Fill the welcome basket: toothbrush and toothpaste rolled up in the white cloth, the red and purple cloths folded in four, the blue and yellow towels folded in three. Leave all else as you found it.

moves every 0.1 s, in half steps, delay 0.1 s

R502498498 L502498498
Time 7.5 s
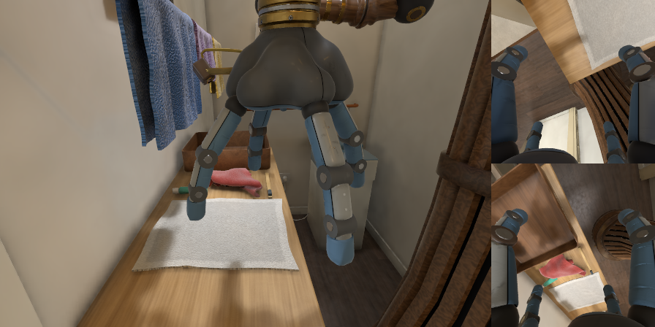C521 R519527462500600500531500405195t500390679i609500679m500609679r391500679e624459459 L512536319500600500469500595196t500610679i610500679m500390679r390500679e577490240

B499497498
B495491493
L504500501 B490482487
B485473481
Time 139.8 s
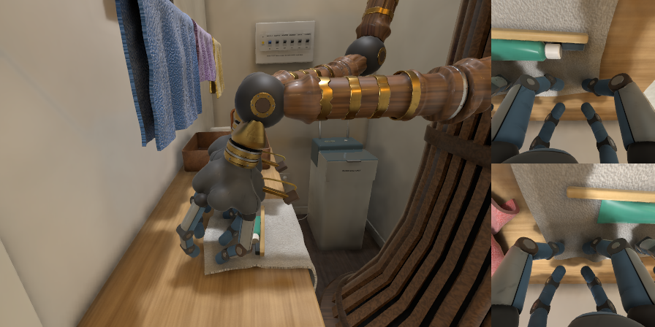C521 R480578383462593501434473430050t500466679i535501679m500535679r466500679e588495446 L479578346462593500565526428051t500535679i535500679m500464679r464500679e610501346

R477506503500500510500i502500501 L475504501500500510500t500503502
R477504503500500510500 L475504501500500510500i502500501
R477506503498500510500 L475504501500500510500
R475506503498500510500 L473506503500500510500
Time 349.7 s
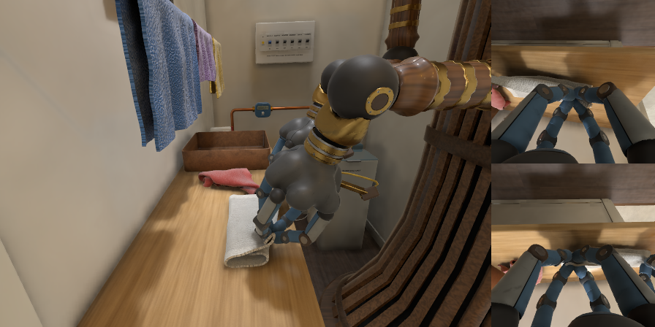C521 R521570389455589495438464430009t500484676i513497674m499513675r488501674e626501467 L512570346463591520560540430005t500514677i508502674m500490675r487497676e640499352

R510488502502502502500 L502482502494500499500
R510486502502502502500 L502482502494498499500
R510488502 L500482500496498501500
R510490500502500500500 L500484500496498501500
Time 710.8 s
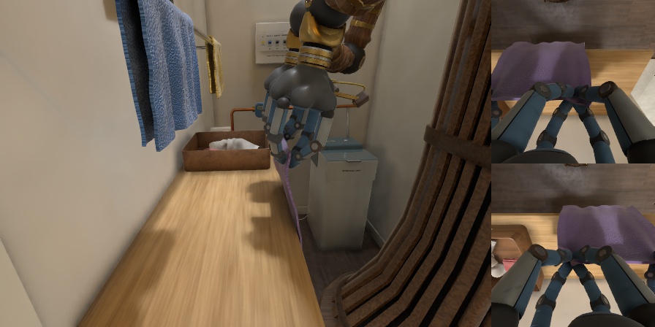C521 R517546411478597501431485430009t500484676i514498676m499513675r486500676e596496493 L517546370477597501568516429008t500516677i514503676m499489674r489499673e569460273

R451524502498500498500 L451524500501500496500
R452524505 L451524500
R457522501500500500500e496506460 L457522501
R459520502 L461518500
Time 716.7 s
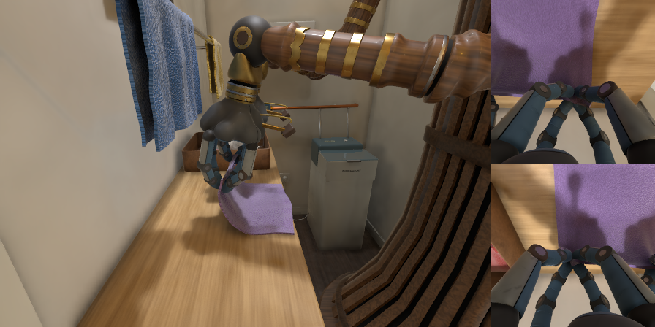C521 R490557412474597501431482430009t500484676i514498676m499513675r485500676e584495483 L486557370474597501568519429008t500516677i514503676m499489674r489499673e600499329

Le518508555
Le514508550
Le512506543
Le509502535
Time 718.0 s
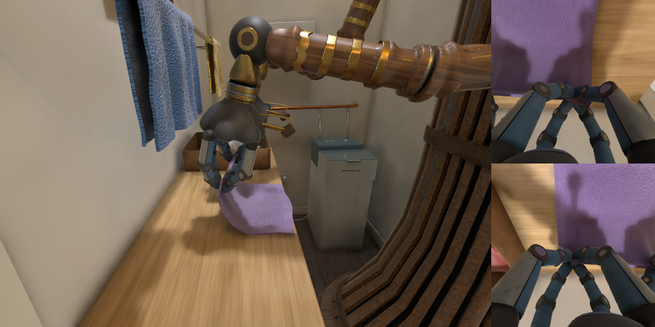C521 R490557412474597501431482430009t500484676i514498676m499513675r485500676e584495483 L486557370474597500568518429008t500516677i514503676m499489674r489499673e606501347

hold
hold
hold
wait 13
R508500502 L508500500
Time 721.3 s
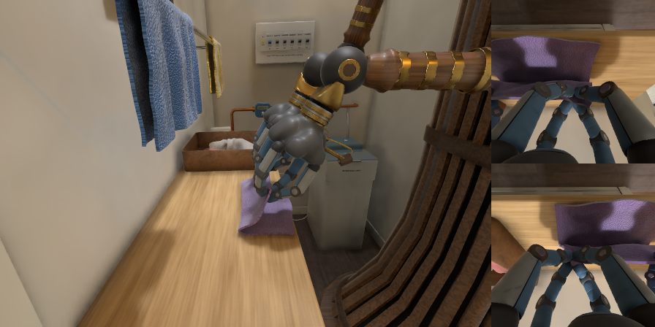C521 R512564412446584501440462429009t500484676i514498676m499513675r485500676e598493503 L512564370447585501559538429008t500516677i514503676m500489675r489499674e654494354

R531522500500500518500 L531524500500500520500e552480484
R531524500500500518500e490492518 L531526498500500518500e547480497
R531524500499500516500e476490518 L531524498500500518500r509501495e544480505
R531526500499500516500e471490511 L531526500500500518500i487497492
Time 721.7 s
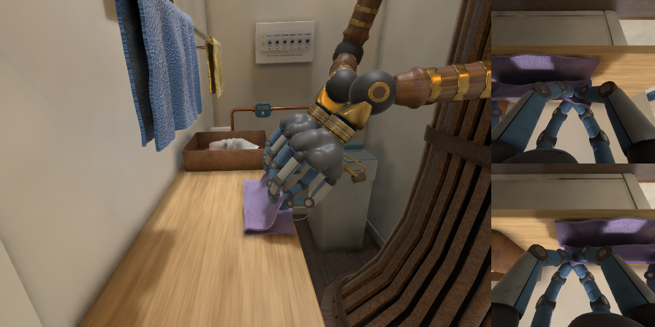C521 R519569412435576501446454429009t500485676i514498676m499513675r485500676e596491507 L518569370435576501553546429008t500516677i514503676m500488675r489499674e664490352

R531526500501500516500e475492503 L531526500501500516500
R527526499501500515500e470494496 L527524499499500514500e526486503
R518524500500500510500e460492494 L520522500500500512500e516492493
R508520500e462492494 L510520500e503500495
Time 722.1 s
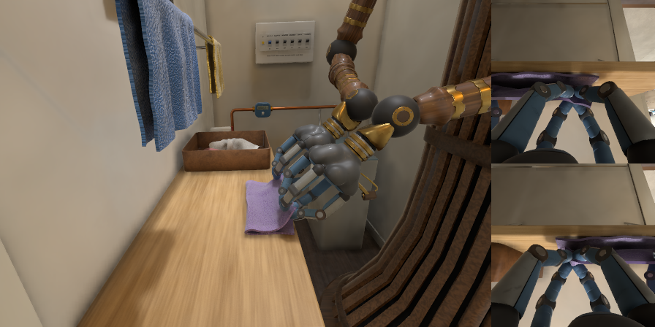C521 R524575412426568501452448430009t500485676i514498676m499513675r485500676e589490506 L524575370427568501548552429008t500516677i514503676m500488675r489499674e670487352

R500516500e475494495 L502518498e494502501
R496512499500500500500 L496512499i487497493e491504502
R496508499 L496508499e492504500
Le494504501
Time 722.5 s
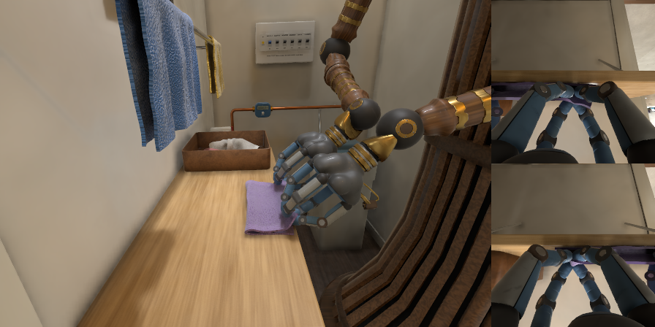C521 R524579412426567501452448430009t500485676i514498676m499513675r485500676e586489505 L523578370426567501547553429008t500516677i514503676m499488675r489499674e669488353

L500500498
hold
hold
hold
hold
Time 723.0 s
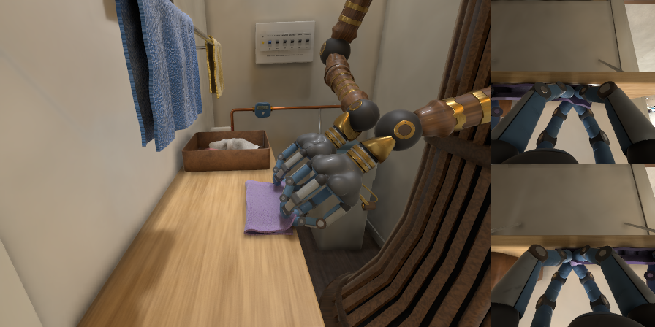C521 R523579412426567501452448430009t500485676i514498676m499513675r485500676e586489505 L523579370426567501547553429008t500516677i514502676m499488675r489499674e669488353

R500500500
hold
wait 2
R500496500 L500496500
R498492500 L498492500
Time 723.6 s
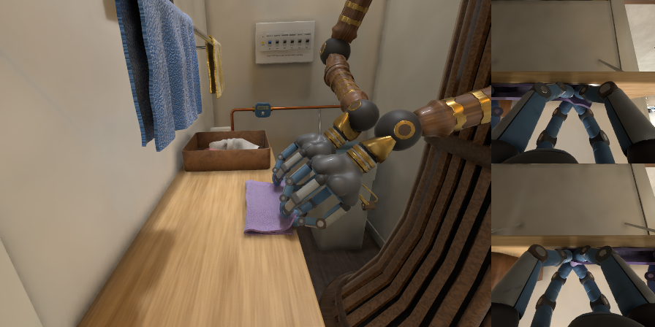C521 R523579412426567501452448430009t500485676i514498676m499513675r485500676e586489505 L523578370426567501547553429008t500516677i514502677m499488675r489499674e669488353

R496490499 L496492499
R494492501 L494492499
R492496500 L492496498
R492500498 L492500500
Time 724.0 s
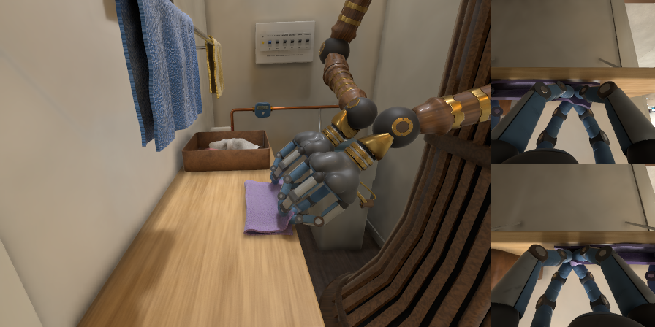C521 R521577412426567501452448430009t500485676i514498676m499513675r485500676e585489506 L521577370426567501547553429008t500516677i514502677m499488675r489499674e668489352

R492502498 L492502500
R492502500 L494502499
L496502499
R498498500 L496500499
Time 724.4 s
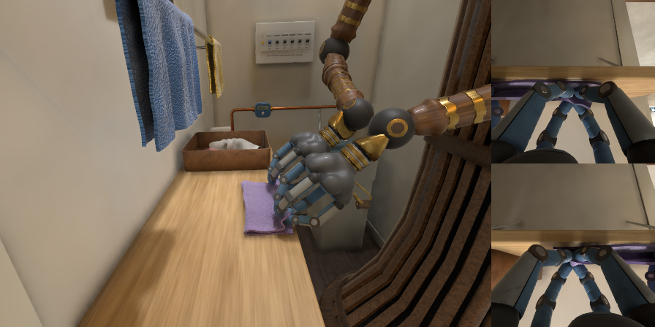C521 R520578412426567501452448430009t500485676i514498676m499513675r485500676e585489505 L520578370426567501547553429008t500516677i514502677m499488675r489499674e666489352

R498496500 L498496500
R498496500 L498496500t500492496i488498494m501510495r508501496
R498498500 L498496500t500494497i491498495m501507497r505501498
R498496500 L498496500t500495497i492498496m501506497r504501498
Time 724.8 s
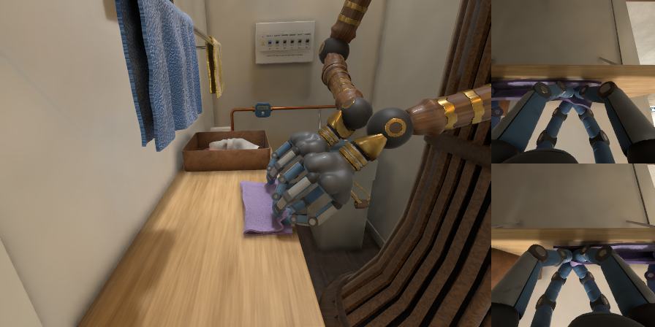C521 R519577412426567501452448430009t500485676i514498676m499513675r485500676e585489505 L519577370426567501547553429009t500516678i514502677m499488676r489499675e665490352

Rt500504498i493502496m501494497r507500496 L498496498t500497498i495498497m501502499r501501500
R500496500t500497501i502502500m501503501r498500500 L500496498t500501500i502498500m501496501r495501502
R500494500t500492503i509502503m501510504r492500503 L500494500t500507501i509498502m501489503r488501504
Rt500492503i509502503m501510504r492499503 Lt500505501i506498502m500491503r491501504
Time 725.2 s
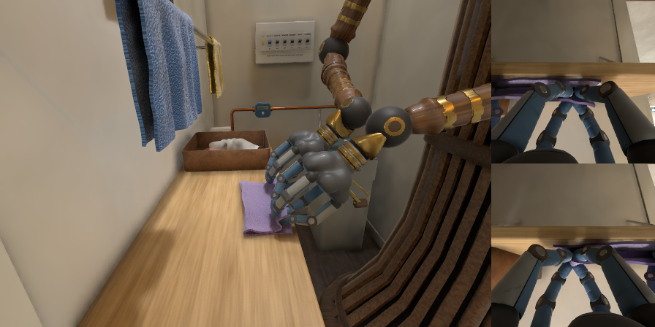C521 R518576412426567501452448430020t500479678i519500677m500519677r481500677e584489506 L518576370426567501547553429020t500521678i519501678m500481678r481500678e665490352

R502496498t500491502i511501502m501512503r490499502 L502496500t500508501i510499501m500489502r489501502
R504496499t500497501i505500501m500505501r496500501 L502496498t500503500i504500500m500496500r496500500
R513496498t500495500i506500500m500505500r494500500 L508496500t500506500i506500500m500494500r493500500
R523496498t500498500i502500500m500502500r497500500 L518496500t500502500i503500500m500497500r497500500
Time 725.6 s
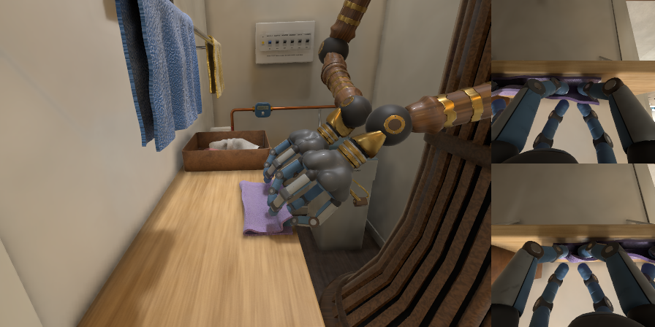C521 R520576412426567501452448430035t500473679i527500679m500527679r473500679e585489506 L519576370426567501547553429034t500527679i526500679m500474678r474500679e666489352

R535496501t500496500i505500500m500504500r495500500 L531496500t500505500i505500500m500495500r495500500
R543496500t500498500i502500500m500502500r498500500e497498504 L539496500t500503500i503500500
R541496500t500496500i505500500m500505500r496500500e476492499 L541496498t500505500i505500500m500495500r495500500
R529494498t500498500i502500500m500502500r498500500e458486496 L541496498t500503500i503500500
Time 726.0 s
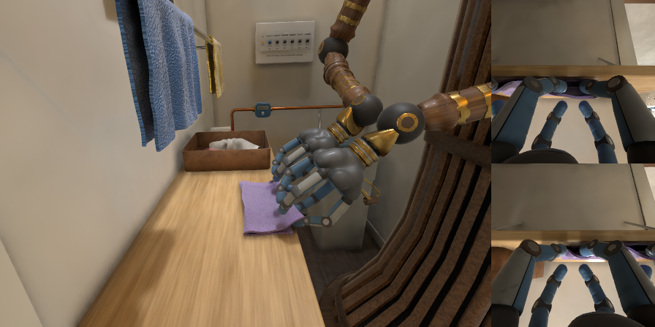C521 R528575412425567500452447430042t500469679i531500679m500531679r469500679e583488507 L527575370426567501547553429043t500532679i531500679m500469678r469500679e672486352

R513492496501500496500t500495500i505500500m500506500r494500500e468488498 L536492493t500503500i504500500m500497500r497500500
R503488496502500492500t500498500i502500500m500502500r497500500 L534490482t500503500i503500500m500497500r497500500
R500480492500500488500t500494500i506500500m500506500r494500500 L534484472500500498500t500502500
R500474490499500484500t500498500i503500500m500502500r498500500 L536480462499500496500t500502500i502500500m500497500r497500500
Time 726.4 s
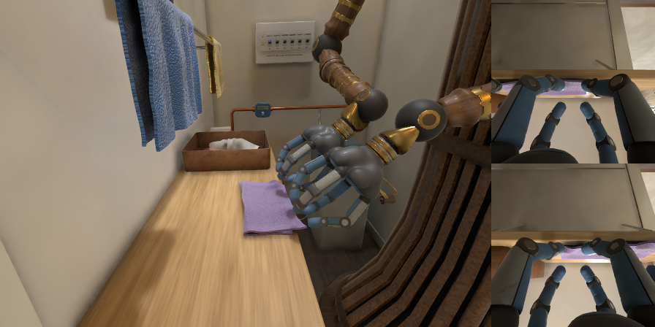C521 R529572411431572501449451429052t500464679i535500679m500535679r464500679e578486507 L535572366427568501547552429050t500535679i534500679m500466678r466500679e679482349

R498472487500500480500t500494500i507500500m500507500r494500500 L534478452499500494500
R497472485501500476500t500498500i502500500m500502500r498500500 L531476445501500494500t500502500i502500500r498500500
R493472482501500476500t500493500i507500500m500507500r493500500 L530474443499500494500
R493476482501500476500t500498500i502500500m500502500r497500500 L528472444499500494500t500502500i502500500m500498500r498500500
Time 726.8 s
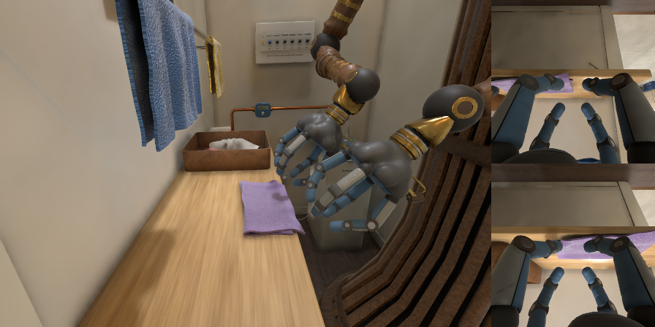C521 R528567408443582501442460429060t500460679i540500679m500540679r460500679e577485508 L541568355430571501550550429053t500537679i536500679m500464678r464500679e685477338

R495482483501500476500t500493500i507500500m500507500r493500500 L523474447499500494500i502500500
R495486483498500477500t500498500i502500500m500503500r498500500 L520476453499500494500
R489492482498500477500t500495500i506500500m500506500r494500500 L517476456500498492500
R484500480500500480500t500498500i502500500m500502500r498500500 L515476458500498492500
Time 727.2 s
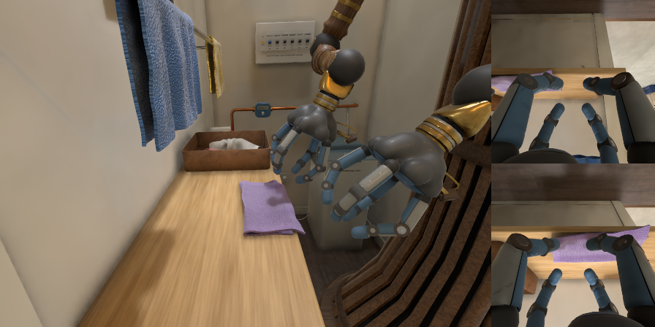C521 R526564403461592500435472429073t500454679i546500679m500546679r454500679e576486504 L545561343434576501553547429056t500538679i538500679m500462678r462500679e688473328

R476504477500500480500t500496500i505500500m500505500r495500500 L512476460499500494500
R471504474500500480500t500498500i502500500m500502500r498500500 L510474459499500494500
R467504473500500480500t500496500i504500500m500504500r496500500 L510476461500500492500
R468506475500500482500t500498500i502500500m500502500r498500500 L509480467500500492500
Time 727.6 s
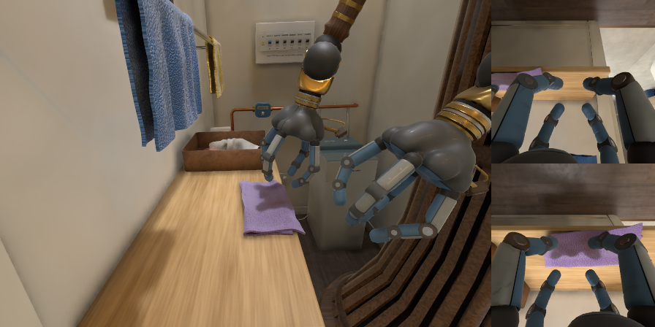C521 R521566398475597501431482429079t500451679i549500679m500549679r451500679e574488495 L547557335438579501555544429056t500538679i538500679m500462678r462500679e689470319

R473506480499500485500t500497500i504500500m500504500r496500500 L507484475
R482504486500500492500 L506486481498500498500
R491500494499500496500 L506492493500500498500
L502496500
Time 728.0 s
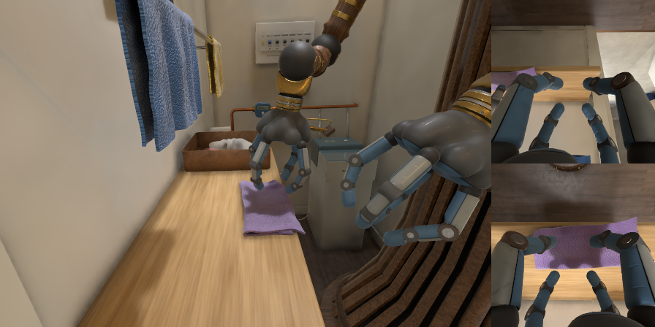C521 R516567394483599501430489430086t500448679i553500679m500553679r447500679e571489488 L548555330441581501556542429056t500538679i538500679m500462678r462500679e689469315

L502498502
R504498503500500502500
hold
hold
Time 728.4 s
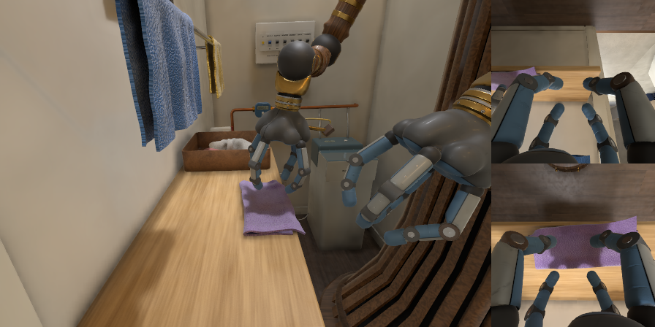C521 R516567395483598501430488430086t500448679i553500679m500553679r447500679e571489489 L548554331441581501556542429056t500538679i538500679m500462678r462500679e689469315

hold
hold
L502500502
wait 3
R504500509500500502500t500503499i497500499m500497499r502500499 L493502523499500496500
R508500520499500504500t500506498i493500498m500492498r507500498 L485508546500500492500t500501500i501500500m500499500r499500500
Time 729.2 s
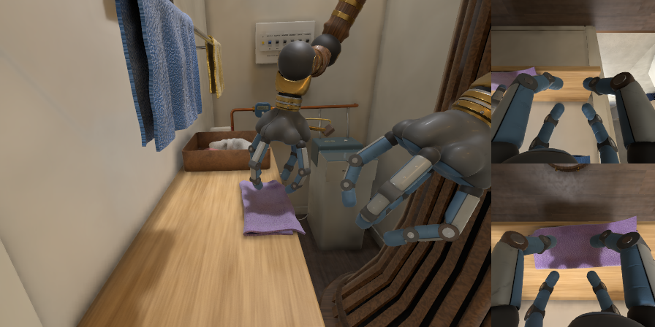C521 R517567395482598501430487430083t500449679i551500678m500552679r448500678e572489489 L547555334443582501557541429056t500538679i538500679m500462678r462500679e688470316

R511500527t500503500i496500500m500496500r504500500 L475510562498500487500
R510500531499500504500t500503500i496500500m500496500r504500500 L473514574499500485500t500501500r499500500
R512500533t500500501i501500501m500500501r499500501 L470518580499500484500i501500500m500499500
R514502533501502504500t500503501i497500501m500497501r503500501 L467520581500500482500t500501500i501500500r499500500
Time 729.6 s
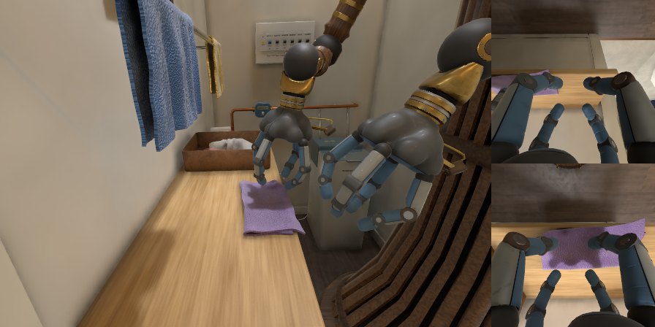C521 R519567401479598500430485430075t500453679i548500678m500547679r452500678e574488496 L542559348451587500561535429058t500539679i539500679m500461679r461500679e677481324

R514502531t500503499i496500499m500496499r504500499 L466520579500500482500
R512502529500500502500t500502500i499500500m500498500r501500500 L467522575500500480500t500501500i501500500m500499500r499500500
R511502525500500502500 L466524567500500480500r499500500
R509504524t500503499i496500499m500495499r504500499 L468524559500502480500t500501500i501500500m500498500r499500500
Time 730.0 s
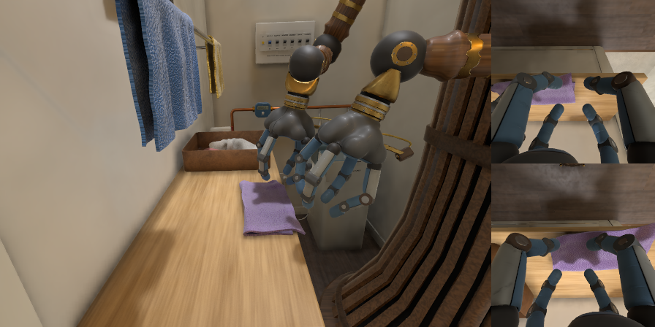C521 R521568408477597500430483430070t500455679i546500678m500545679r454500678e577487503 L535564364464593499566525429060t500540679i540500679m500460679r460500679e659492331

R507504518500500502500t500502500i499500500m500498500r501500500 L471522543502502480500m500499500
R506504509t500504500i496500500m500497500r503500500 L474522525502500480500
R505508503501500496500i497500501r502500501 L475522511500500482500
R502514500500500488500m500498501r503500501 L475520503500500482500i499500500r501500500
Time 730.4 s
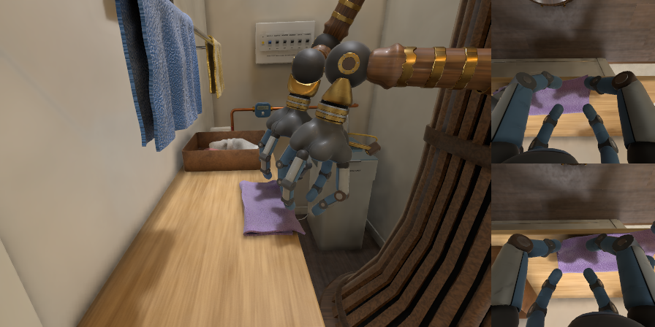C521 R522569410477597500430483430063t500459679i542500678m500542679r457500678e577486506 L529570371478598500568515428062t500540679i540500679m500459679r460500679e643498337

R498520498500500482500i500499500m500499500r500500501 L478520498502500480500i499500500r501500500
R496524499500500480500t500504499i495500498m500494498r505500498 L480522498502500480500i500499500r501500500
R498526500502500482500t500501500i499500500m500499500r502500500 L484522499499500484500i501500500r499500500
R500524500501500486500t500501499i496500499m500496499r504500499 L490520500498500487500r499500500
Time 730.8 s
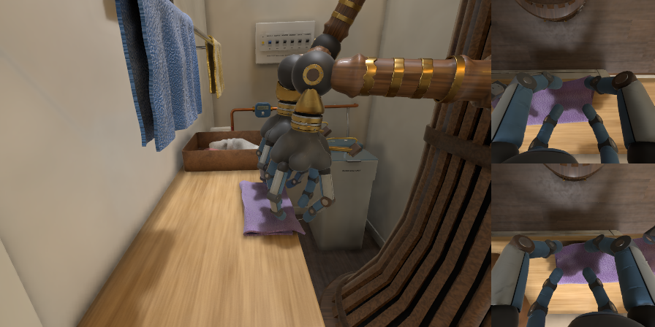C521 R522575410491600500429494430057t500462678i539500678m500538678r460500678e575487501 L524575371492600500570505428062t500541679i540500679m500459679r460500679e630500341

R502518500500500492500t500498501i501500501m500502501r500500501 L496518499
R502514500499500496500 L500514500500500498500
R502512500 L504512501500500498500
R502510498 L502508498
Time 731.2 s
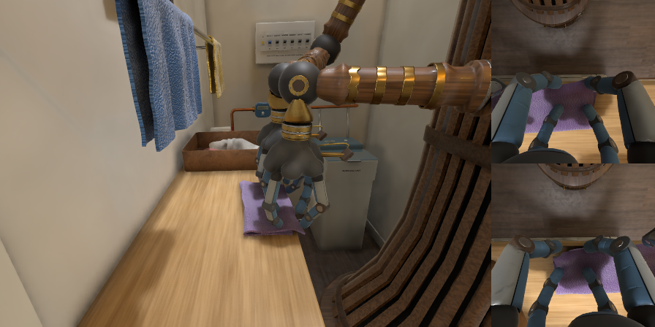C521 R522579410496600500429497430060t500460679i540500679m500539679r460500679e575487499 L524579371496600500570502428062t500541679i541500679m500459679r459500679e626501342

R506506499500500500500 L504504499i499500500
R512502500 L506502499m500501500
R520500500 L510502500
R527500499500500498500 L516502499r501500500
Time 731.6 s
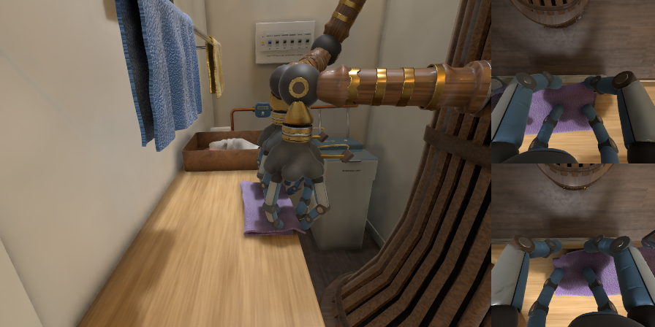C521 R524579410496600500429497430061t500460679i540500679m500540679r460501679e576488499 L524579371496600500570503428061t500541679i540500679m500460678r460500679e627501342

R531502500m501501500r500499500 L518502500
R531502500 L518502500m501500501r501501501
R526502501 L516502499
R522502500500500500500 L516502499
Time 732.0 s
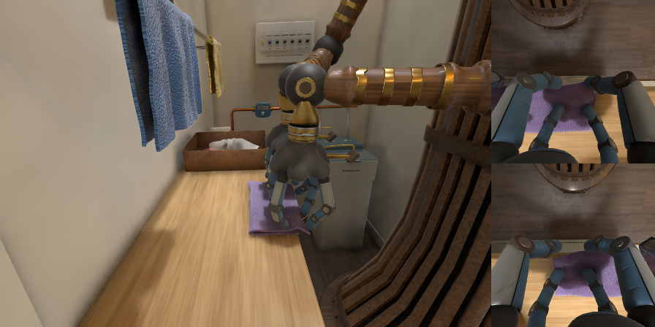C521 R529579410496600500428497430062t500460679i540500679m500541679r460501679e578488501 L527579371496600500570503428061t500541679i540500679m500460679r460499679e630500341

R518502500501500504500 L516502499499500504500
R514500501500500510500 L515502499500500510500
R514500501500500518500r499498501 L515502499500500518500r500502500
R514502501501500525500m501499501 L516502501501500527500
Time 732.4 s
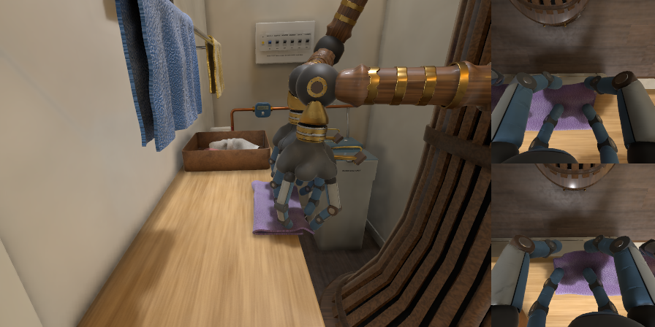C521 R532580410487599500429491430062t500460679i540500679m500541679r460500679e580488504 L530579370488599500569508429061t500541679i540500679m500460679r460500679e637499339

R514502501500500531500 L516502501500500531500m501501500
R512500500499500535500i501500500m501500500r499499500 L516502501501500535500i501500500m501500499r499501499
R510500500499500535500 L514500501501500535500m500500499
R511500498500500533500t500499500i502500500m500501499r499501499 L514500501500500533500t500501500i502500500m499498500r498499500
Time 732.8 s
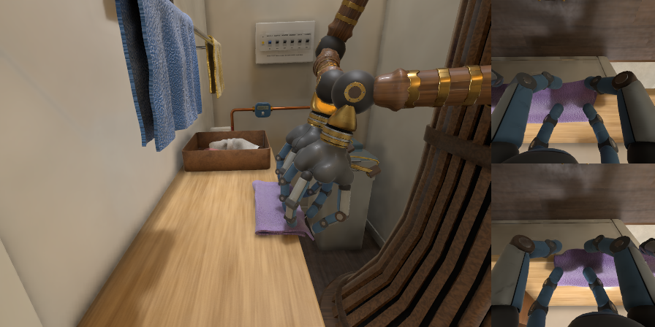C521 R534580410460592500434472430061t500460679i540500679m501540679r459499679e582487508 L532580371462592500565527429061t500541679i540500679m501460679r460501679e652495334

R512500500500500529500m499501500 L514500501500500533500
R512502500501500527500t500498500m499502500r499501500 L515502499500500531500t500502500
R512506500501500527500i501500500 L516504501500502529500t500501500i501500500m500499500
R514506501501500527500i502500500m500502500r498500500 L516504501500502529500t500501500i502500500m500498500r498500500
